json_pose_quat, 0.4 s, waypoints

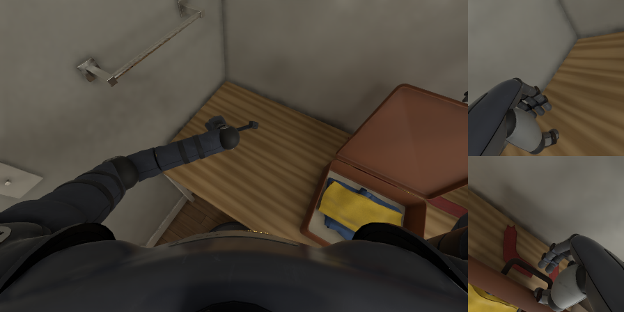R 473 -673 1228, -41 26 -88, 75 -46 -48, 28, tips 11 22 124, 24 65 125, 6 65 125, -10 40 66, -21 39 60. L 542 58 967, 19 5 -98, -90 -40 -19, 31, tips 14 -24 124, 21 -70 125, 4 -70 125, -12 -70 121, -28 -72 110. Base. Head 0 63. Camera 112 5 1588, 46 0 -89, 0 -100 0
{"right": {"position": [0.473, -0.673, 1.228], "rotation": [0.218, -0.845, -0.474, 0.119], "gripper": 0.028, "thumb": [0.011, 0.022, 0.124], "index": [0.024, 0.065, 0.125], "middle": [0.006, 0.065, 0.125], "ring": [-0.010, 0.040, 0.066], "little": [-0.021, 0.039, 0.060]}, "left": {"position": [0.542, 0.058, 0.967], "rotation": [0.071, -0.833, 0.544, -0.068], "gripper": 0.031, "thumb": [0.014, -0.024, 0.124], "index": [0.021, -0.070, 0.125], "middle": [0.004, -0.070, 0.125], "ring": [-0.012, -0.070, 0.121], "little": [-0.028, -0.072, 0.110]}, "base": [0.000, 0.000, 0.000], "head": [-0.001, 1.099]}

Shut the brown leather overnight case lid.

{"right": {"position": [0.471, -0.677, 1.212], "rotation": [0.214, -0.846, -0.473, 0.120], "gripper": 0.018, "thumb": [0.017, 0.035, 0.123], "index": [0.024, 0.065, 0.126], "middle": [0.007, 0.064, 0.126], "ring": [-0.010, 0.041, 0.066]}, "left": {"position": [0.543, 0.055, 0.967], "rotation": [0.073, -0.837, 0.538, -0.066], "thumb": [0.015, -0.024, 0.124]}}
